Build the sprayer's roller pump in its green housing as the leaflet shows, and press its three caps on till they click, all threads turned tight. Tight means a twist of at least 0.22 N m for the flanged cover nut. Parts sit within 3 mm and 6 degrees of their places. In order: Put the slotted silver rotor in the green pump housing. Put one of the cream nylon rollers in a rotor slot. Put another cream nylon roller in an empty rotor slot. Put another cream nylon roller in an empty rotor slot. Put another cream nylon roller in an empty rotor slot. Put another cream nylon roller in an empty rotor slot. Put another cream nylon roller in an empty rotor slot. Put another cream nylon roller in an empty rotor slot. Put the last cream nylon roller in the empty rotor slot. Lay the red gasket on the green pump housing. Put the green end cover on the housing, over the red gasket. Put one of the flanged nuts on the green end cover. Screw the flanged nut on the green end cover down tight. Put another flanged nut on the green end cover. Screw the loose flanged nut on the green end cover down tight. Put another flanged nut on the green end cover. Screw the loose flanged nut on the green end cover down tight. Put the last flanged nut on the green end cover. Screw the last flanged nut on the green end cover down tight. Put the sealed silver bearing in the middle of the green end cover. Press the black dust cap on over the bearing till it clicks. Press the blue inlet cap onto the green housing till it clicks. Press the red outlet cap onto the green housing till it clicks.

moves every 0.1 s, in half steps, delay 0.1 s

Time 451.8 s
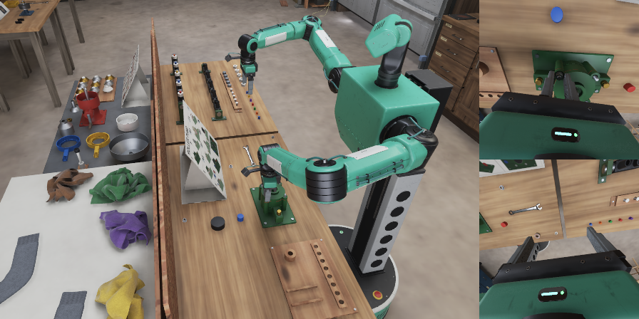C539 R512703640501600500477500597110e589647693 L529750501499600500471500596020e560657422

L503500497502396499500
L502498499502396499500e500498500
L502498499500396500500
L502498499500396500500
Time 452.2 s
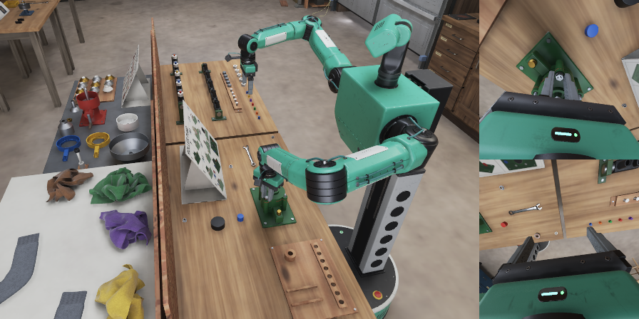C539 R512703640501600500477500597110e589647693 L529750501500600501411499546020e560657422

L504500499500396500500
L503500497500396500500e498496504
L502498499500396500500
L502498499500396500500
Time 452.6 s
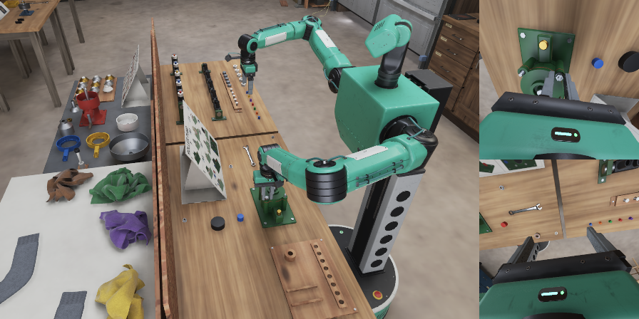C539 R512703640501600500477500597110e589647693 L529750501500600500409500458020e560656422

L503498497500396500500
L503498497500396500500e498502501
L503498500500396500500
L503500500500396500500e497498505
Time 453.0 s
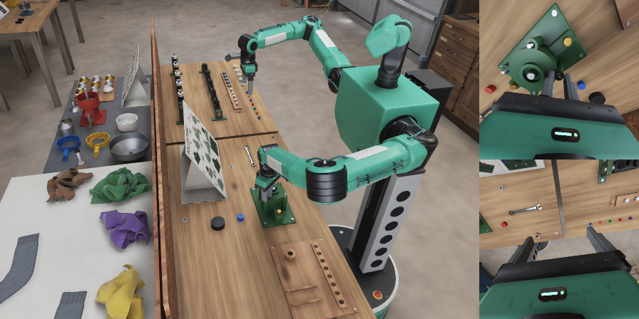C539 R512703640501600500477500597110e589646693 L529750501500600500467500406020e561657421

L502500499500396500500
L502498499500396500500
L503498497500396500500e498500504
L503498497500396500500
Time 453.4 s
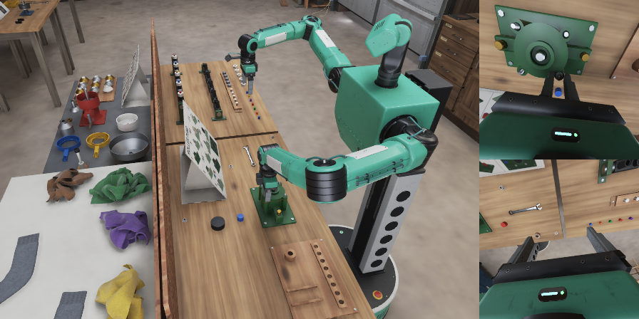C539 R512703640501600500477500597110e589647693 L529750501499600501536501407020e560656422

L502498499500396500500
L502498499500396500500e498496504
L503498497500420500500
L504498499500462500500
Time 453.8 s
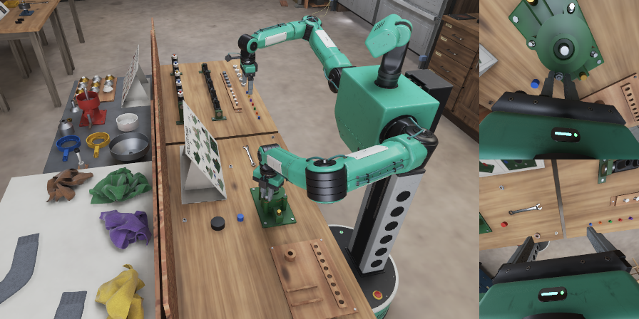C539 R512703640501600500477500597110e589647693 L529750501499600500591501459020e561656422

hold
hold
L502500499500500500480
hold
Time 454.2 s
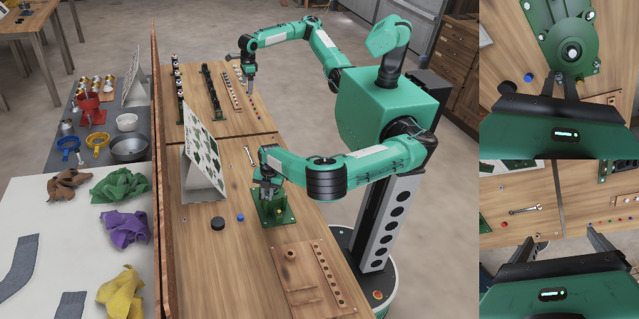C539 R512703640501600500477500597110e589647693 L529750501499600500595501468016e560656422

hold
hold
L503498497500508500500
L503498497500546500500
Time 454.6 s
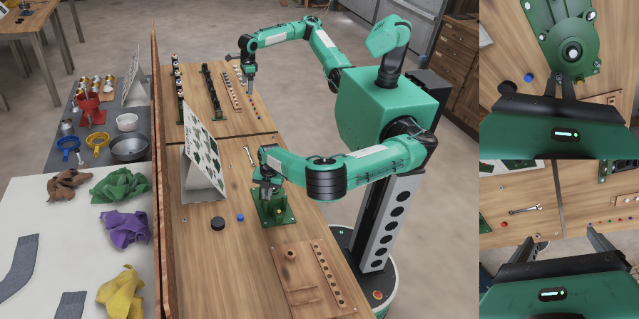C539 R512703640501600500477500597110e589647693 L529750501499600500594501466012e560656422

L503498497500586500500
L503498497500602500500
L503498497500606500500e497502505
L503498497500606500500
